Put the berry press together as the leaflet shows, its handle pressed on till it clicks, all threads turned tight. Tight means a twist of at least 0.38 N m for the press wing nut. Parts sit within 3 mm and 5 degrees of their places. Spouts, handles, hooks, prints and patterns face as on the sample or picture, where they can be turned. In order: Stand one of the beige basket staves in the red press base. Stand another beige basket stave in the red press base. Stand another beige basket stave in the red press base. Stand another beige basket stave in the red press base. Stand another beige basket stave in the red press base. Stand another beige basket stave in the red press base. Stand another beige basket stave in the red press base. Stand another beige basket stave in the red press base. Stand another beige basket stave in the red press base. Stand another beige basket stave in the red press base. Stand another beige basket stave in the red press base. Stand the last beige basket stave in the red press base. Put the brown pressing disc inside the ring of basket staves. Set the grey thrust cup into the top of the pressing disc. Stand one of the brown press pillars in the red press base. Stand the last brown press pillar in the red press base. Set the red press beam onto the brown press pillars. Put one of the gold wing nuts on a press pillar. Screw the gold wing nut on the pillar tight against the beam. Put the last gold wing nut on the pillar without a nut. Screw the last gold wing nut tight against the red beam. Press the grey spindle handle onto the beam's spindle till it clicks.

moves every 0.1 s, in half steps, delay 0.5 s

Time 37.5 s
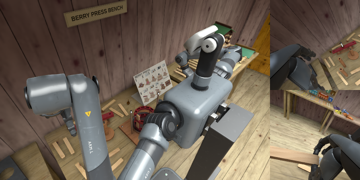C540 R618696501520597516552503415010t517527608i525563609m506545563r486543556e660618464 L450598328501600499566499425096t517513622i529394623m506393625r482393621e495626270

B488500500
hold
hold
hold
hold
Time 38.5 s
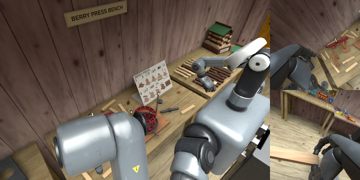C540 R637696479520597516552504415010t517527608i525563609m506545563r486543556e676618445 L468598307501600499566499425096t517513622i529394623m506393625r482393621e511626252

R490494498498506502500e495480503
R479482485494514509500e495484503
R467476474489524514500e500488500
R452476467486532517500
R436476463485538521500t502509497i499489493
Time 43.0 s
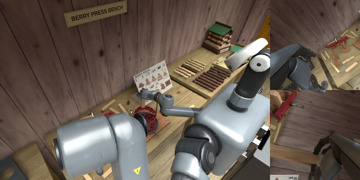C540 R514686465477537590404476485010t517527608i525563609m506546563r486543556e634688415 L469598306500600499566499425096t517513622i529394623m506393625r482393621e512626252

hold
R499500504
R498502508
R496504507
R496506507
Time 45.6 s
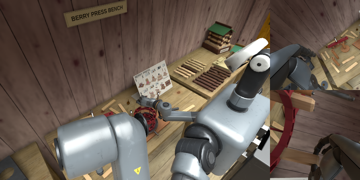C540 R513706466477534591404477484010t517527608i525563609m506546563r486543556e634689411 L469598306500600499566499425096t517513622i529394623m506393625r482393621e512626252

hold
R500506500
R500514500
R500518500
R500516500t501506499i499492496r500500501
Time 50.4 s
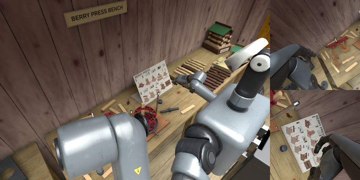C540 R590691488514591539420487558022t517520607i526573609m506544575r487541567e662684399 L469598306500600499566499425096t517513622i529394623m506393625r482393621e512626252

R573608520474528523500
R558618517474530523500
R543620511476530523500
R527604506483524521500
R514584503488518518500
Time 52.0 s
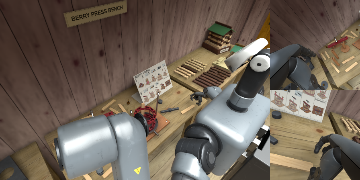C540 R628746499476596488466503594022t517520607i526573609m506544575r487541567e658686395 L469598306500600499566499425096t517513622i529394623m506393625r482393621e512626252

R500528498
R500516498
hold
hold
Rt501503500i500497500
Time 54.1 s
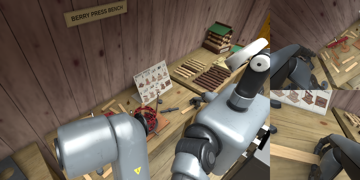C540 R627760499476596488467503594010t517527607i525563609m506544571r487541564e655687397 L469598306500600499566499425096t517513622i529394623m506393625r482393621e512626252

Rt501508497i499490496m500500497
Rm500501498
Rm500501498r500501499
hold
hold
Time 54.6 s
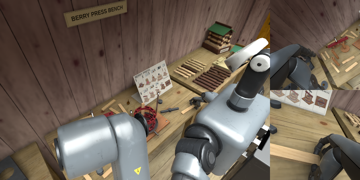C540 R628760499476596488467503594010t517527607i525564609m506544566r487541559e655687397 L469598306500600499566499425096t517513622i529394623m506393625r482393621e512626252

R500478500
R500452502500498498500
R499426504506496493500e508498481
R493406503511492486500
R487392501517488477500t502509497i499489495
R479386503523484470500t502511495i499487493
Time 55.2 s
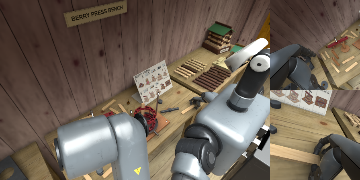C540 R627759498476596488467503594010t517527608i525563609m506545563r486543557e655687396 L469598306500600499566499425096t517513622i529394623m506393625r482393621e512626252

R468380505528482465500t503513495i499486492
R457376507533480464500t503515494i499484491
R447380507534480467500t503517492i498482489
R437386507534480469500t503519491i498481488
R425392506536478469500
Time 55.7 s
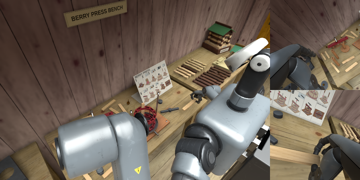C540 R626735499490599498460498592010t517527608i525563609m506545563r486543557e659686391 L469598306500600499566499425096t517513622i529394623m506393625r482393621e512626252

R413400503536478469500t503517492i498482489
R402410501537480471500t504518492
R395422495539480474500t504519491i499481488
R388434487541480474500
R385442483542478477500
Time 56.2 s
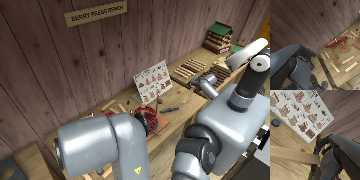C540 R613703501519594530442486580010t517527608i525563609m506545563r486543557e660685394 L469598306500600499566499425096t517513622i529394623m506393625r482393621e512626252

R383454474542478479500t503517492i499482489
R385464466541480480500t503518492
R392474462541482482500t503519492i498481488
R400482459536482485500
R404490454525488491500
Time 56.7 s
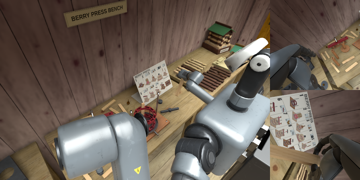C540 R586680500532569565424478561010t517527608i525563609m506545563r486543557e652687405 L469598306500600499566499425096t517513622i529394623m506393625r482393621e512626252

R401492447515492495500t504517492i499482489
R395496436t503513495i499486492r500501499
R394500425t502508497i499490495m500500499e415504497
R398510416e426492520
R412524417e440486532
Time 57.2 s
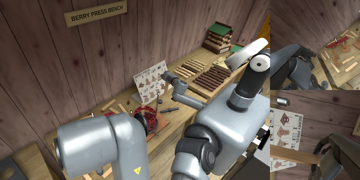C540 R556671491528535589411474538010t517527608i525563609m506545563r486543557e641688410 L469598306500600499566499425096t517513622i529394623m506393625r482393621e512626252

R445546443t502509496i499489494m500500501e466494515
R477560472t502511496i499487493
R496556491i499488493
R500542498500498500500t502508497i499490495
R502524500
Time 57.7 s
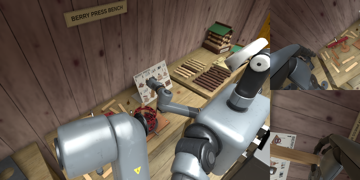C540 R528672471526531592410473535010t517527608i525563609m506545562r486544556e620688414 L469598305500600499566499425096t517513622i529394623m506393625r482393621e512626251

hold
hold
hold
R502500500
R504502499
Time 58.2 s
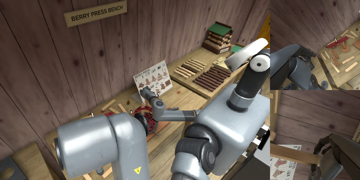C540 R523685465526531592410473535010t518527608i525563609m506545563r486544556e620688413 L469597306500600499566499425096t517513622i529394623m506393625r482393621e512626252

R507504495
R507508495
R507508495
R505510497
R502510498
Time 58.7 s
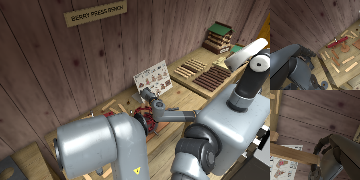C540 R523685465526531592410473534010t518527608i525563609m506545563r486544556e621688413 L469598306500600499566499425096t517513622i529394623m506393625r482393621e512626252

R500512500
R500512500
R500508500
R500504500
hold
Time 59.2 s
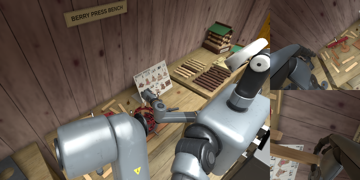C540 R525687464526531592410473534010t518527608i525563609m506545563r486544556e622689412 L469598306500600499566499425096t517513622i529394623m506393625r482393621e512626252

hold
R495508505498498498500
R490518508495498493500
R492532507495498495500
R495544503497498497500
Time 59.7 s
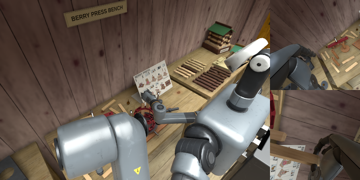C540 R525690464526531592410473534010t518527608i525563609m506545563r486544556e622689412 L469598306500600499566499425096t517513622i529394623m506393625r482393621e512626252

R500552500
R502552500
R502554500
R500550500
R498538498
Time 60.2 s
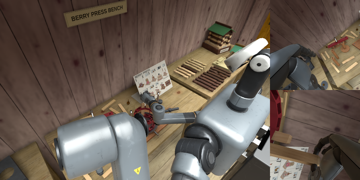C540 R523696466526532591409478534010t518527608i525563609m506545563r486544556e622689412 L469598306500600499566499425096t517513622i529394623m506393625r482393621e512626252

R500524500t501508497i499490494r500499501
R500512500
hold
hold
hold
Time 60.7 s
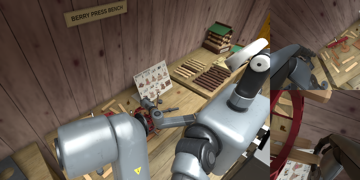C540 R523710466526532591409478534010t518527608i525563609m506545563r486544556e621689412 L469598306500600499566499425096t517513622i529394623m506393625r482393621e512626252

Rt501504499i500495498
Rt501500500i500499500
Rt500499500i500501500
Rt500498500i500502500
Rt499497500i500502499
Rt500497500i500502499
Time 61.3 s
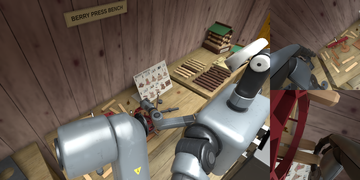C540 R523711466526533591408478534010t518527608i525563609m506545563r486543557e621689412 L469598306500600499566499425096t517513622i529394623m506393625r482393621e512626252

Ri500503500
Rt500500499m500499505r500499505
Rm500498507
Rm500499508r500499505
Rm500500506r500499505
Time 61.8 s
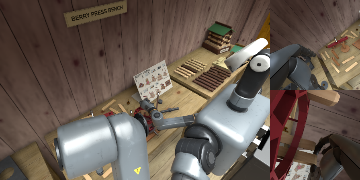C540 R523711466526533591408478534015t517524608i526566609m506545563r486543557e621689412 L469598306500600499566499425096t517513622i529394623m506393625r482393621e512626252

Rm500501504r500499505
hold
Rm500500501
Rm500500501
R500492500
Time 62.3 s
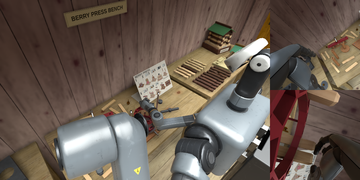C540 R523711466526533591408478534016t518524607i526568609m506543572r487541563e621689412 L469598306500600499566499425096t517513622i529394623m506393625r482393621e512626252

R500472500
R494450501500496502500t500496501i501504500
R470432497499486506500
R442424493497476512500t500497500e485490523
R419424486497468516500e477486530
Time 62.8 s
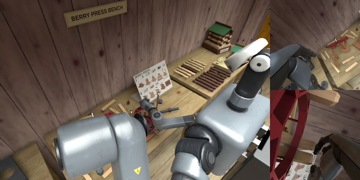C540 R523711466526532591408478534016t518524607i526568609m506544575r487540567e621689412 L469598306500600499566499425096t517513622i529394623m506393625r482393621e512626252

R406428481494460517500e473484531
R401434474490456516500e471484530
R401436468486452515500
R402438460485448513500
R406440453481446510500e467472540
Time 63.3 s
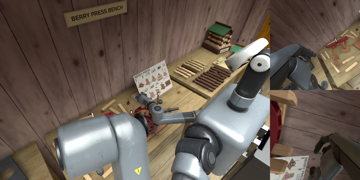C540 R511693464508535593406471519022t517520608i526572609m506544575r487540567e619687416 L469597306500600499566499425096t517513622i529394623m506393625r482393621e512626252

R412444446476444505500e466460554
R418448443473442500500e466442572
R433452444471442494500
R450460448470444485500
R471466455470450479500e477374602
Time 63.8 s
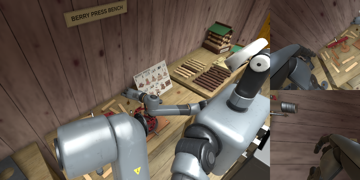C540 R483676453463545581411459481022t517520607i526572609m506544575r487540567e609681424 L469598306500600499566499425096t517513622i529394623m506393625r482393621e512626252

R486472462471456473500e481350596
R501478476474466470500e485344577
R513482488478474469500
R518482494478478469500e489374530
R528478502478482462500e487410513
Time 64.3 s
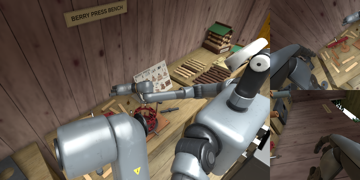C540 R466665437436566540425458449022t517520607i526572609m506544575r487540567e601658447 L469598306500600499566499425096t517513622i529394623m506393625r482393621e512626251

R542476505477484454500e485444503
R552474505479486448500e486464497
R559472511481492447500e488462497
R562474514485496449500
R558480515488500454500
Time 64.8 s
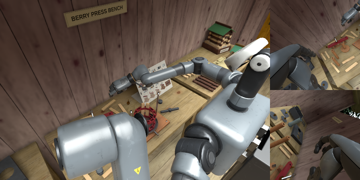C540 R470661433453588511427468439022t517520607i526572609m506544575r487540567e597625460 L469598306500600499566499425096t517513622i529394623m506393625r482393621e512626252

R546494514491504465500
R532512511495504476500
R519516506497502485500
R508510502
hold
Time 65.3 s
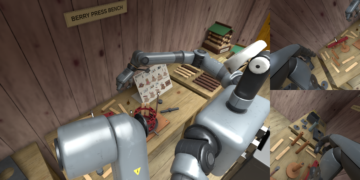C540 R487655435495600494423493437022t517520607i526572609m506544575r487540567e595615459 L469597306500600499566499425096t517513622i529394623m506393625r482393621e511626252

hold
hold
B503500500
B512500500
B525500500
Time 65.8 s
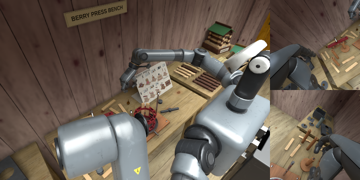C540 R492657437507599492421500439022t517520607i526572609m506544575r487540567e595615459 L469598306500600499566499425096t517513622i529394623m506393625r482393621e511626252

B537500500
B546500500
B554500499
B559500499
B561500499
B559500500
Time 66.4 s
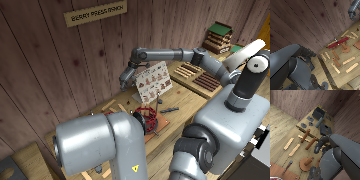C540 R488656440506600493421500439022t517520607i526572609m506544575r487540567e588615466 L466597309500600500566500425096t517513622i529394623m506393625r482393621e505626259

B556500500
B549500500
B540500500
B528500500
B516500500
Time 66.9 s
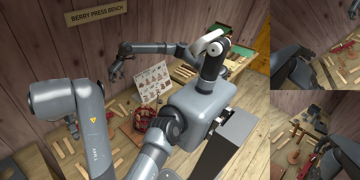C540 R467657465507599492421500439022t517520607i526572609m506544575r487540567e568615490 L444598335501600499566499425096t517513622i529394623m506393625r482393621e484626283

hold
hold
hold
hold
hold
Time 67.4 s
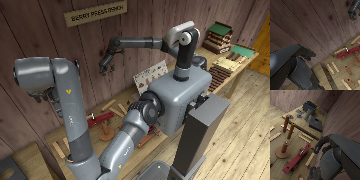C540 R451658483507599491421500439022t517520607i526572609m506544575r487540567e555615504 L428598352501600499566498425096t517513622i529394623m506393625r482393621e471626297

hold
hold
hold
hold
hold
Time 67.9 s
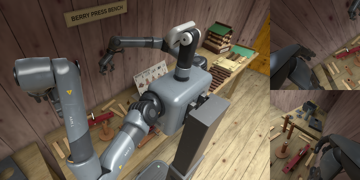C540 R453657481506599492421500439022t517520607i526572609m506544575r487540567e555615504 L430597350500600500566499425096t517513622i529394623m506393625r482393621e471626297

R500502500 L500502500
R498508502e500506500 L497508503e500506500
R500516502e500514500 L497514503e500514500
R500522502e500522500 L500520500e498522500
R502528500e500530500 L502528498e500530500
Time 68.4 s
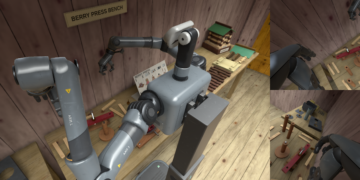C540 R452657482507599492421500439022t517520607i526572609m506544575r487540567e555615504 L430597351500600499566499425096t517513622i529394623m506393625r482393621e471626297

R502534498e500538500 L502536498e500536500
R500542498e500542500 L500542500e500542500
R500550500e500548500 L500550500e502548498
R500554502e500550500 L500554502e504552499
R500546500e500542500 L500546500e502544500
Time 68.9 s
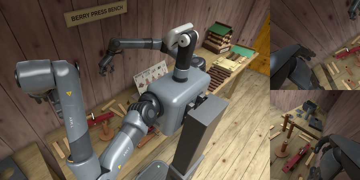C540 R452661482507599492421500439022t517520607i526572609m506544575r487540567e555620504 L429602351500600499566499425096t517513622i529394623m506393625r482393621e471631297

R500536500e500534500 L500534498e500536500
R500534500e500536500 L502534498e500534500
R502536500e500538500 L502536500e500536500
R500536500e500536500 L500536500e498536500
R500542500e500540500 L500542502e500542500
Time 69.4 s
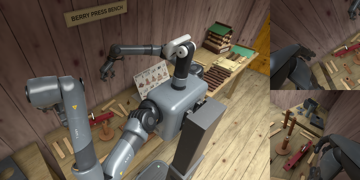C540 R452674482507599492421500439022t517520607i526572609m506544575r487540567e555632504 L429615351501600499566499425096t517513622i529394623m506393625r482393621e472644297

R500542500e500542500 L500542500e500542500
R500542500e500542500 L500540500e500542500
R500536500e500538500 L500536500e498536500
R502538500e500540500 L502538500e500540500
R502536500e500538500 L502536500e500538500
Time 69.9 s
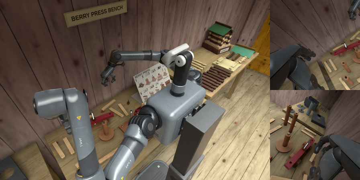C540 R452684482506599492421500439022t517520607i526572609m506544575r487540567e555642504 L429624351500600499566499425096t517513622i529394623m506393625r482393621e472654297

R500536500e500536500 L500536500e500536500
R500536500e500536500 L500538500e500538500
R500538500e500538500 L500538500e500538500
R500538500e500538500 L500538500e500538500
R500538500e500538500 L500536500e500538500
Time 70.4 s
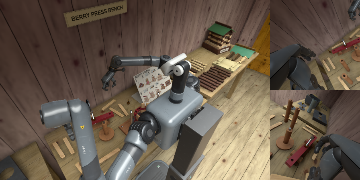C540 R452695482507599492421500439022t517520607i526572609m506544575r487540567e555653504 L429636351500600499566499425096t517513622i529394623m506393625r482393621e472665297

R500534500e500534500 L500534500e500534500
R500532500e500534500 L500534500e500534500
R502534500e500536500 L502534500e500536500
R502532500e500534500 L502532500e500532500
R500532500e500532500 L500532500e500532500
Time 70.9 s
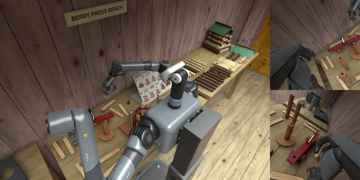C540 R452705482507599492421500439022t517520607i526572609m506544575r487540567e555663504 L429646351500600499566499425096t517513622i529394623m506393625r482393621e472675297

R500532500e500532500 L500532500e500532500
R500534500e500532500 L500532498e500534500
R500532500e500532500 L500532500e500532500
R500530500e500532500 L500530500e500530500
R500530500e500530500 L502530500e500530500
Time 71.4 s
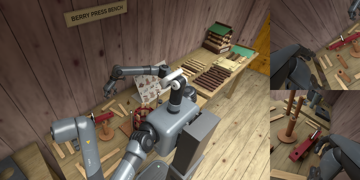C540 R452714482507599492421500439022t517520607i526572609m506544575r487540567e555672504 L429655351500600499566499425096t517513622i529394623m506393625r482393621e472684297

R500530500e500530500 L502530500e498530500
R500536500e500538500 L500536500e498536500
R502542500e500544500 L500542500e500542500
R500542500e500542500 L500542500e500542500
R500534500e500538500 L500534500e496536501
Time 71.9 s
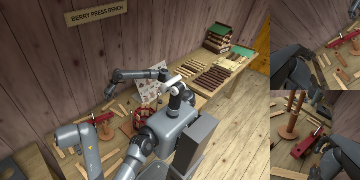C540 R452723482507599492421500439022t517520607i526572609m506544575r487540567e555681504 L429664351500600499566499425096t517513622i529394623m506393625r482393621e472693297

R500526500e500532500 L500526500e496530501
R500518500e502522498 L500518500e498518502
R500510500 L502510500e500510500
hold
hold
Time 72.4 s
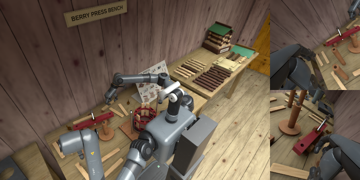C540 R452734482507599492421500439022t517520607i526572609m506544575r487540567e555692504 L429674351500600499566499425096t517513622i529394623m506393625r482393621e471704297

R482526518
R465550539
R462554543
R468540534500500498500
R484520517
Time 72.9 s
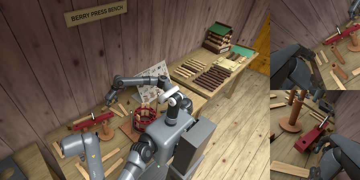C540 R452737482507599492421500439022t517520607i526572609m506544575r487540567e555695504 L429677351500600499566499425096t517513622i529394623m506393625r482393621e471706297

hold
R502500500
hold
hold
hold
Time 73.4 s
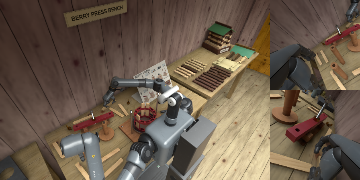C540 R444747491508599492421501439022t517520607i526572609m506544575r487540567e545700499 L429678351500600499566499425096t517513622i529394623m506393625r482393621e471706297

R498524500
R498546502
R497550503
R499542504498500502500
R500534500e502512498
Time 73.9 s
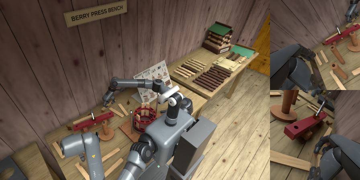C540 R444747491507599492421501439022t517520607i526572609m506544575r487540567e546700499 L429677351500600499566499425096t517513622i529394623m506393625r482393621e471706297

R500528498500500500500
R500516500
hold
hold
Rt500503500i500497500 L500500500
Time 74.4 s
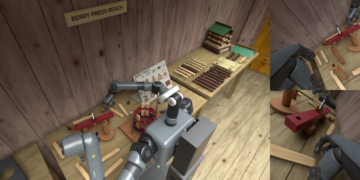C540 R443758491507599491421500439022t517520607i526572609m506544575r487540567e545705498 L429678351500600499566499425096t517513622i529394623m506393625r482393621e471706297

Rt500505500i500495500
Ri500495500
Rt500503500i500495500
Rt500502500i500495500
Rt500502500i500495500
